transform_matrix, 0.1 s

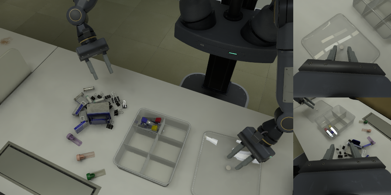R 558 -351 940, 43 61 -67, 82 -57 0, 50. L 626 193 799, 49 -40 -77, -63 -77 0, 34. Camera 1055 98 1631, -53 -29 -80, -43 90 -4
right matrix: 0.382 0.819 0.429 0.558 0.547 -0.574 0.609 -0.351 0.745 0.002 -0.668 0.940; gripper: 0.050
left matrix: 0.600 -0.633 0.489 0.626 -0.490 -0.774 -0.401 0.193 0.633 0.001 -0.775 0.799; gripper: 0.034

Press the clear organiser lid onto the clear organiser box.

right matrix: 0.382 0.819 0.429 0.558 0.547 -0.574 0.609 -0.351 0.745 0.002 -0.667 0.940
left matrix: 0.599 -0.632 0.491 0.637 -0.489 -0.775 -0.401 0.184 0.634 0.000 -0.774 0.784
